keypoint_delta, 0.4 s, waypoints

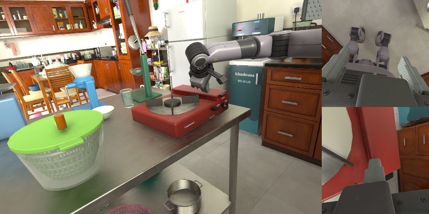R 160 216 735, 25 74 63, 57 -64 52, 0. L 164 -12 169, 0 100 0, 12 0 99, 94. Camera 338, -4 35 94, 99 11 0

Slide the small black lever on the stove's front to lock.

R539484496457545412463560417 L500500500
